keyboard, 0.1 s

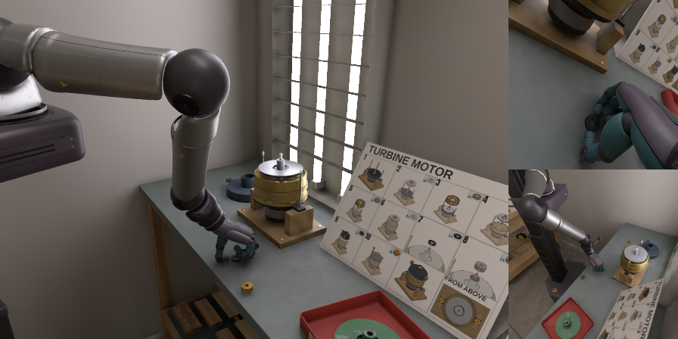R -46 576 841, 0 100 -1, 97 0 25, 19, tips 16 19 106, 18 63 108, 6 43 74, -10 40 66, -22 39 60. Base. Camera 572, 0 37 93, 100 1 0

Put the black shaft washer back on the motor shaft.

> x1 index 0 -1 0
